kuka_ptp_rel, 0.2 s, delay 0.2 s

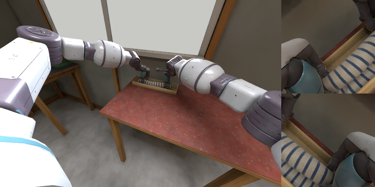R joints 119 -4 -90 55 61 -57 43, 920 294 883, 4 1 -100, 91 42 4, 15, tips 21 31 153, 23 78 155, 9 56 80. L joints -35 121 51 85 82 -36 33, 876 472 880, 3 0 -100, -100 1 -3, 16, tips 21 -32 154, 23 -79 155, 9 -56 81. Torso joints 348. Base. Camera 232 52 1312, 65 47 -60, 59 -81 0

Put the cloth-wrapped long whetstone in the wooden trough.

R: PTP_REL {A1 1.74, A2 0.77, A3 1.14, A4 1.97, A5 0.77, A6 -2.21, A7 0.26}
R: GRIP(28.1)
R: SET_middle({middle_x 0.0, middle_y -0.2, middle_z 2.2})
L: PTP_REL {A1 2.84, A2 -0.81, A3 0.24, A4 1.21, A5 1.22, A6 -2.67, A7 -0.97}
L: GRIP(27.1)
L: SET_middle({middle_x 0.0, middle_y 0.8, middle_z 3.7})
